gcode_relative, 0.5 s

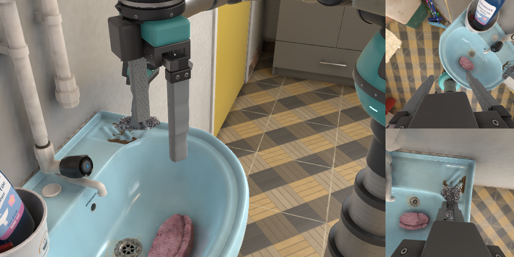R 345 -390 881, 15 -11 -98, -75 -66 -4, 14. L 461 -38 1099, 0 0 -100, 0 -100 0, 80. Camera 628 317 1365, -42 -71 -56, -86 51 0

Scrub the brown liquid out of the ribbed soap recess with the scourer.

T1 G91 G1 X-4.2 Y-17.2 Z-2.6 A-0.9 B1.1 C-5.7 S10.6
